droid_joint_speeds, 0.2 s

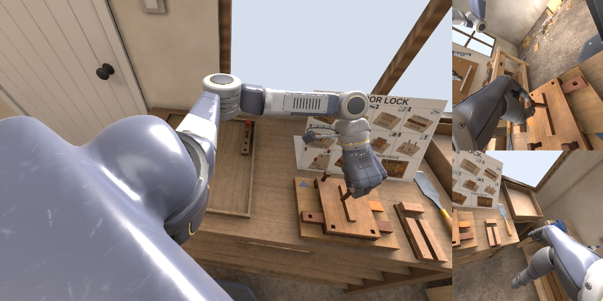R joints 50 85 -56 99 63 -97 37, 530 -239 330, 0 0 -100, 100 0 0, 96, tips 15 -12 123, 21 106 124, 4 106 125, -13 107 122, -28 104 102. L joints 36 82 -90 73 122 -70 -96, 520 74 159, 24 -18 -95, 50 87 -4, 5, tips 15 -33 124, 16 -60 126, 6 -45 64, -10 -42 56, -22 -42 52. Torso joints 606. Base. Head 54 49. Camera 80 63 644, 38 53 -76, 81 -59 0

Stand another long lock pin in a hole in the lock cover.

[0.00, -0.01, 0.00, 0.01, -0.01, 0.00, 0.00, 0.00, 0.000, 0.000, 0.000, 0.000, 0.000, 0.000, 0.000, 0.000, 0.000, 0.000, 0.000, 0.000, 0.000, 0.000, 0.000, -0.93, -0.01, 0.10, -0.71, 0.07, -0.26, -0.33, 1.00, 0.000, 0.000, 0.000, 0.000, 0.000, 0.000, 0.000, 0.000, 0.000, 0.000, 0.000, 0.000, 0.000, 0.000, 0.000, 0.004, 0.000, 0.000, 0.00, 0.00, 0.00]
